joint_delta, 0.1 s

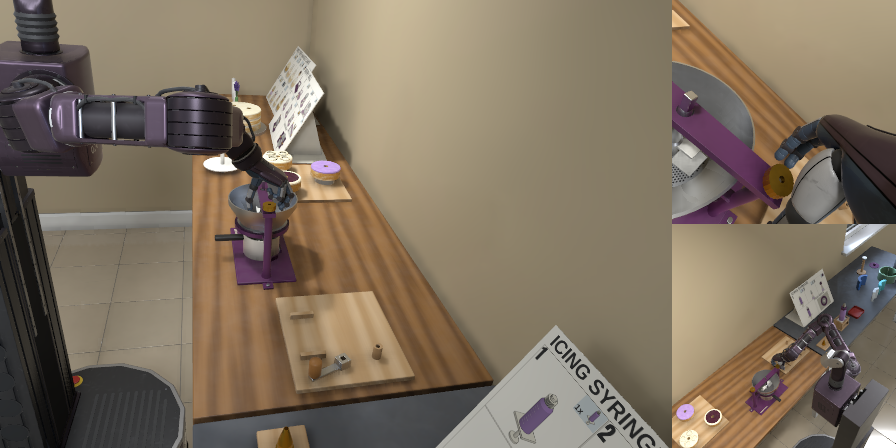R joints 103 33 -114 124 51 -71 98, 470 -50 199, 0 0 -100, 100 6 0, 55, tips 5 -4 103, 20 64 105, 5 65 105, -8 34 55, -18 33 50. Torso joints 687. Base. Camera 365 -1036 707, 22 85 -48, 97 -20 10

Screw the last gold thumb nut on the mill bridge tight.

R522556463494507677284487t506515502i500500500m500501500r500500500l500500500 T501
